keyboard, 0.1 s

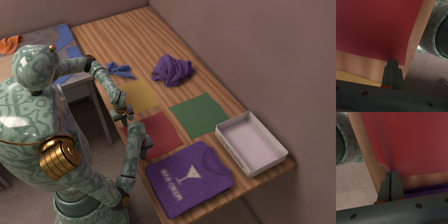R -163 1153 691, 2 100 0, 88 -2 47, 2. L -272 1153 893, 0 100 0, -88 0 -47, 0. Base. Camera 1984, -3 77 64, 100 3 0

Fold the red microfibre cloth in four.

R> d1 r6 w1 x2 L> d1 r6 w1
